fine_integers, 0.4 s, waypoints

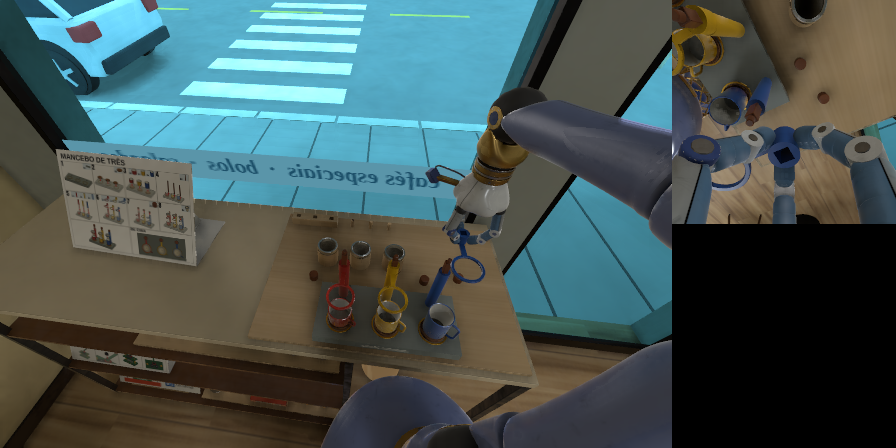R 439 -47 267, 1 -1 -100, 56 -83 1, 18, tips 0 -17 145, 15 9 145, -15 9 145. Base. Camera 20 161 698, 69 9 -71, 12 -99 0
43868,-4684,26711,29894,9226,39,1832,0,-1677,14512,1514,874,14503,-1474,890,14487,0,0,0

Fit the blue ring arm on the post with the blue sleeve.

40909,-2868,25398,30181,8631,-89,346,0,323,13412,-990,-531,12802,1020,-523,12788,3,-7,0
